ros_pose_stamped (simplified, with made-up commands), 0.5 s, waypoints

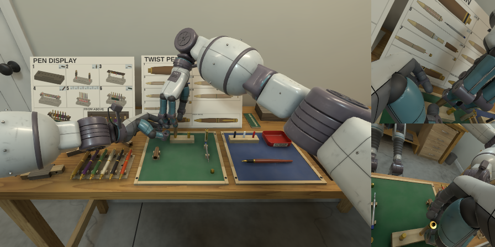R 809 35 97, -1 0 -100, -82 57 0, 20, tips 22 38 153, 33 79 154, 9 78 155. L 809 61 45, 7 -91 -40, -99 -13 10, 13, tips 24 -34 134, 26 -81 136, 8 -54 93. Base. Head 0 32. Camera 268 0 420, 84 0 -53, 0 -100 0
right_pose: {position: {x: 0.8091, y: 0.0353, z: 0.0970}, orientation: {x: 0.464, y: -0.886, z: 0.000, w: 0.004}}
right_gripper: {position: 0.0202}
right_thumb: {thumb_x: 0.0215, thumb_y: 0.0378, thumb_z: 0.1528}
right_index: {index_x: 0.0335, index_y: 0.0785, index_z: 0.1544}
right_middle: {middle_x: 0.0087, middle_y: 0.0783, middle_z: 0.1545}
left_pose: {position: {x: 0.8087, y: 0.0614, z: 0.0448}, orientation: {x: 0.647, y: -0.532, z: 0.380, w: 0.392}}
left_gripper: {position: 0.0132}
left_thumb: {thumb_x: 0.0240, thumb_y: -0.0344, thumb_z: 0.1337}
left_index: {index_x: 0.0260, index_y: -0.0814, index_z: 0.1356}
left_middle: {middle_x: 0.0084, middle_y: -0.0545, middle_z: 0.0926}
base: {forward: 0.0000, left: 0.0000, turn_left: 0.000}
head: {pan: 0.003, tilt: 0.564}

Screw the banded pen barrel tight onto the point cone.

right_pose: {position: {x: 0.8101, y: 0.0344, z: 0.0960}, orientation: {x: 0.464, y: -0.886, z: 0.000, w: 0.004}}
right_gripper: {position: 0.0050}
right_thumb: {thumb_x: 0.0216, thumb_y: 0.0437, thumb_z: 0.1528}
right_index: {index_x: 0.0335, index_y: 0.0694, index_z: 0.1545}
right_middle: {middle_x: 0.0087, middle_y: 0.0687, middle_z: 0.1543}
left_pose: {position: {x: 0.8085, y: 0.0616, z: 0.0449}, orientation: {x: 0.647, y: -0.532, z: 0.380, w: 0.392}}
left_gripper: {position: 0.0135}
left_thumb: {thumb_x: 0.0240, thumb_y: -0.0345, thumb_z: 0.1337}
left_index: {index_x: 0.0261, index_y: -0.0808, index_z: 0.1355}
left_middle: {middle_x: 0.0084, middle_y: -0.0540, middle_z: 0.0919}
base: {forward: 0.0000, left: 0.0001, turn_left: 0.000}
head: {pan: 0.003, tilt: 0.565}
